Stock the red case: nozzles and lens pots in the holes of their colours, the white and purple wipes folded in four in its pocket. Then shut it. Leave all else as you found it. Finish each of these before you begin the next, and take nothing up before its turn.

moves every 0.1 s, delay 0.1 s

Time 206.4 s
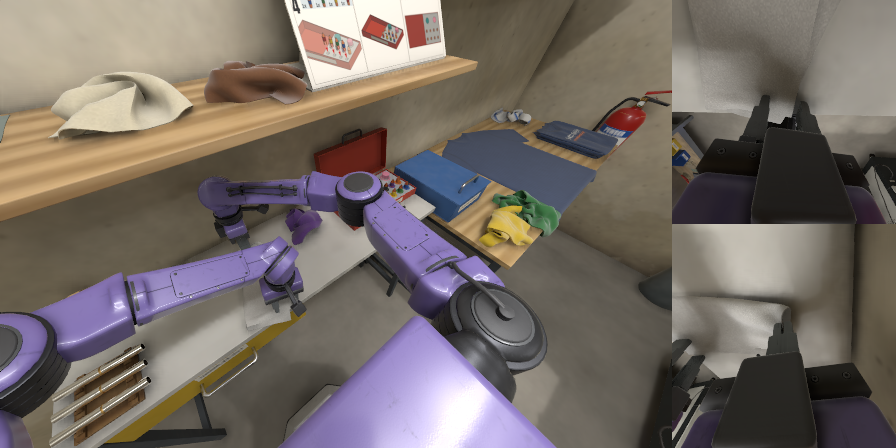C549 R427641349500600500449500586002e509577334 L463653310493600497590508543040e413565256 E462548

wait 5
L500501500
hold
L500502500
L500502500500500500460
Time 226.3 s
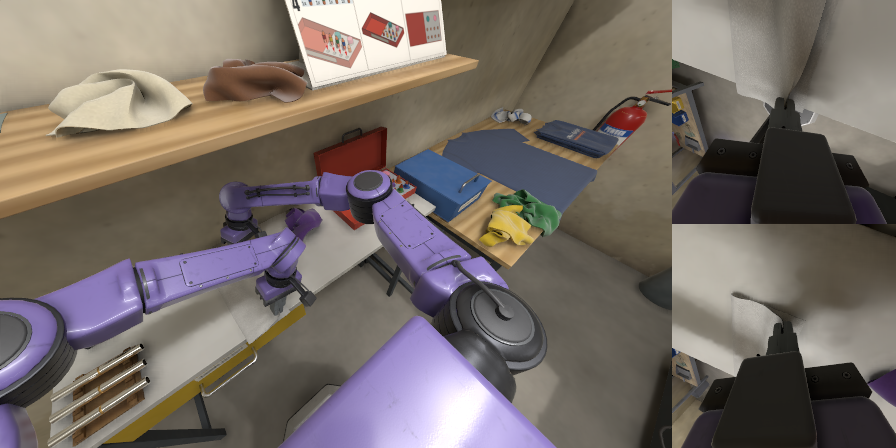C549 R424647344480596480537526589002e515578337 L459647303478596480572529563003e418560258 E462548

R503507504 L504508503
R503508504500498500500 L504508503
R502507504 L504508503
R502506503 L503506502
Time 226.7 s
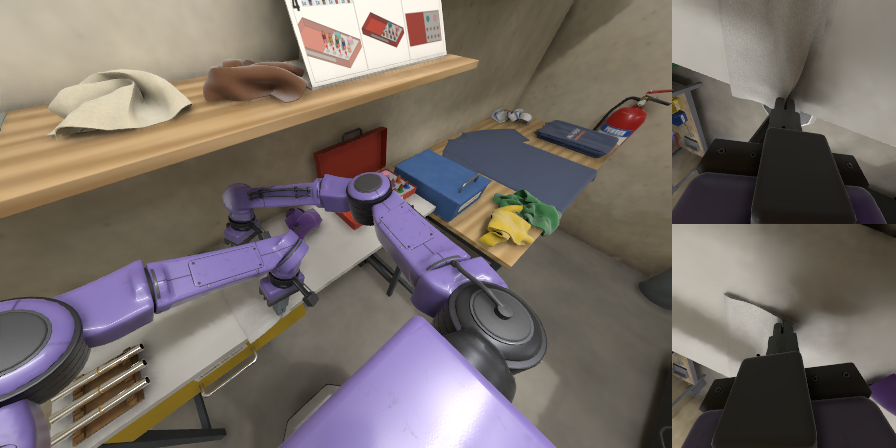C549 R425650345480596480536526590002e516579337 L460649304478596480572529563003e420562259 E462548

R501504502500499500500 L502505502
R501502501 L501502501
hold
hold
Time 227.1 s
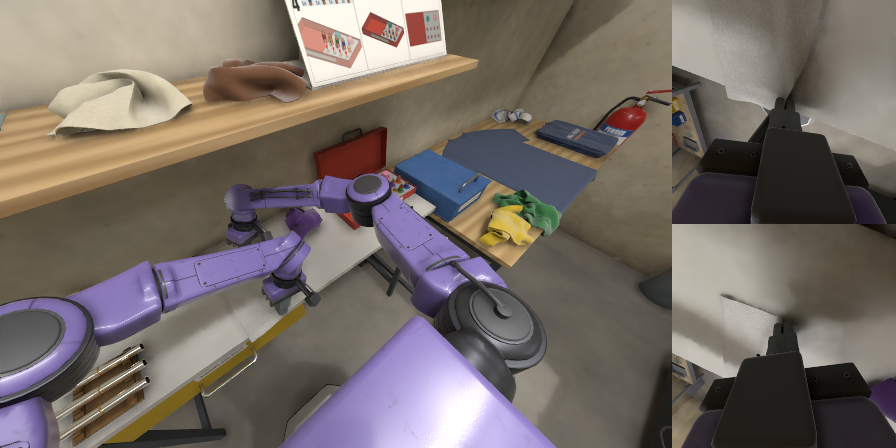C549 R425651346481596479535526590002e515580337 L461651305478596481572529563003e421563260 E462548

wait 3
R500501500
R500502499 L500501500
hold
R500502499
R500502500
